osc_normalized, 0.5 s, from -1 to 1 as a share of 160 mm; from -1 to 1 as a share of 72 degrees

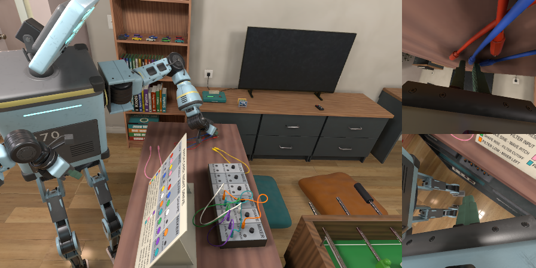R 288 9 186, -16 50 -85, 95 30 0, 0. L 86 741 17, -18 75 -64, -97 -25 -1, 16. Base. Camera 1005 -9 781, -68 48 -55, 54 84 7

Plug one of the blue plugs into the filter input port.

[0.000, 0.000, 0.000, 0.000, 0.000, 0.000, 0.99, 0.035, -0.135, 0.000, 0.000, 0.000, 0.000, 0.71, 0.000, 0.000, 0.000]
